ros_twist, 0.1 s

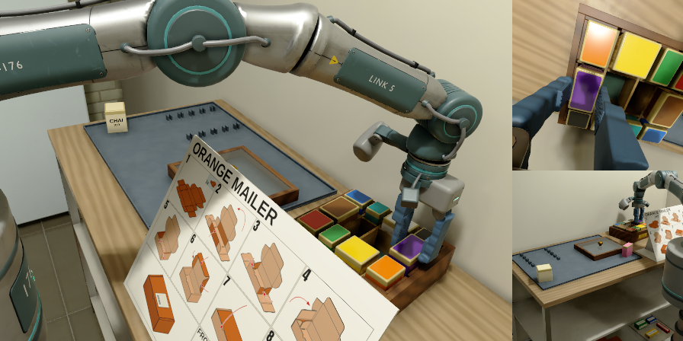R 771 -164 94, -2 2 -100, -26 97 3, 41. Base. Camera 282 -563 565, 38 77 -51, 91 -42 4

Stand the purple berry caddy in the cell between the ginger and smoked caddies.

twist: {linear: {x: 0.003, y: 0.001, z: -0.021}, angular: {x: 0.00, y: 0.00, z: 0.00}}
gripper: {position: 0.031}
cmd_vel: {linear: {x: 0.000, y: 0.000}, angular: {z: 0.00}}
